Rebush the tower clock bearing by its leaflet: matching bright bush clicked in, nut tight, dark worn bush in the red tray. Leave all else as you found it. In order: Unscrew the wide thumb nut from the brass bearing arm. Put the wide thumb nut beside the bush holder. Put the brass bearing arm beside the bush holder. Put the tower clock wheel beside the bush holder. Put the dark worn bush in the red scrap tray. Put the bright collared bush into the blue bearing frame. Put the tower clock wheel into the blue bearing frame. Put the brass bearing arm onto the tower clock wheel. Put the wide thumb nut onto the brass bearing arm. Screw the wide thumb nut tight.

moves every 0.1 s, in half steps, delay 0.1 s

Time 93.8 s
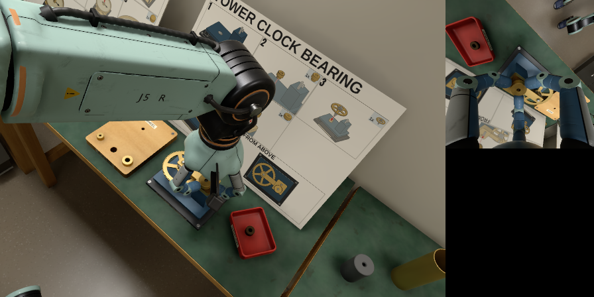C554 R521631319500600500409500541025t500477631i517508630m482509631e449543278

R500500500500458500500m500499500
Ri500501501
hold
hold
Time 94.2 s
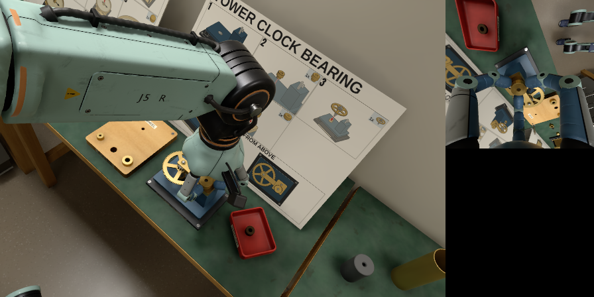C554 R521631319500600500401500516026t500477631i518508631m481508631e449543278

R500500500500504500500t500505501i496500501m504500501
R500500500500506500500
R500500500500506500500t500505501i496499501m500502501
R500500500500510500500t500501499i498499498m503499498
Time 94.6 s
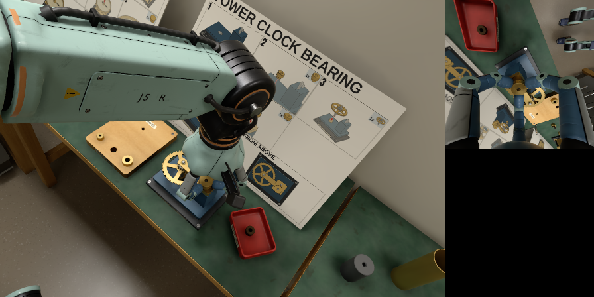C554 R521631319500600500402500519023t500480633i516509633m483509633e449542278

R500500500500532500500t500505496i492495494m509495494
R500502500500560500500t500509494i488493490m514492490
R500500500500586500500t500508495i489494492m512493492
R501498498500606500500i489495493
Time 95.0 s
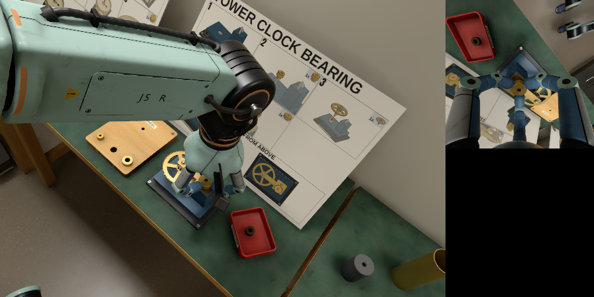C554 R521631319500600500413500550020t500481631i515507631m484509631e449543278

R501498498500612500500t500508495i487495492m512492492
R501498498500614500500
R501498498501618498500
R501498498501618498500m512492491
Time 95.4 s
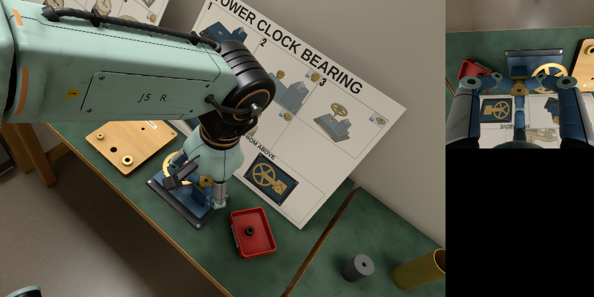C554 R521631320500600499480501598020t500482631i515508631m484509631e449543278

R499498498502616501500
R499498498502614501500
R499498498500616500500
R499498498500618500500
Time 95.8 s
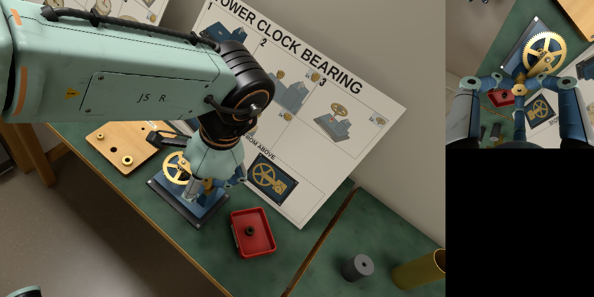C554 R521631320501600500563500578020t500482631i515508631m484509631e449542278

R499498498502616501500
R499498498502616501500
R497498497500616500500
R497498497500618500500
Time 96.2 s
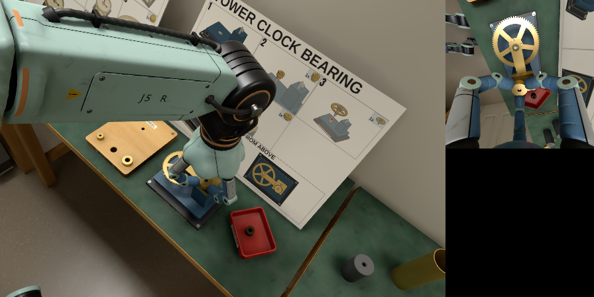C554 R522631320501600500600499501020t500482631i515508631m484509631e449543278

R497498497502616501500m511491491
R497498497502614501500
R496498499500614500500
R496498499500616500500
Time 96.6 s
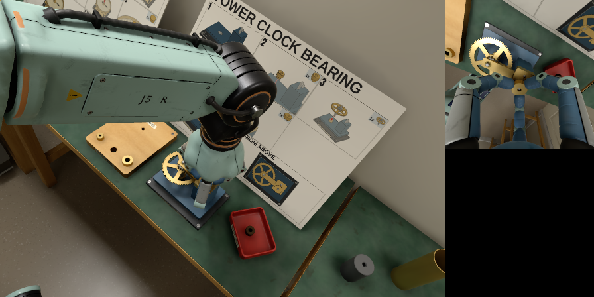C554 R522632319500600500565500424019t500482631i515508631m485509631e449543278

R496498499500618500500
R496498499500618500500
R498498499500614500500
R498498501500612500500
